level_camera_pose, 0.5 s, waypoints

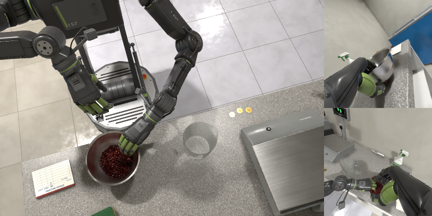R -198 754 344, 30 95 12, 32 2 -95, 41, tips 15 19 124, 21 75 125, 4 75 125, -12 76 122, -27 78 110. L -174 1030 272, -37 86 -36, 60 52 61, 32, tips 15 -21 124, 21 -68 125, 4 -69 125, -12 -70 122, -27 -72 109. Camera 1086, -4 93 38, 100 4 0
R451688336530595512532502405041t500500500i500500500m500500500r500500500l500500500 L457758318463586464560552561032t500500500i500500500m500500500r500500500l500500500

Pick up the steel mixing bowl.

Ri500501500m500500499 L456759318463586463560552561002t501483496i500509497m500507499r500508500l500508500
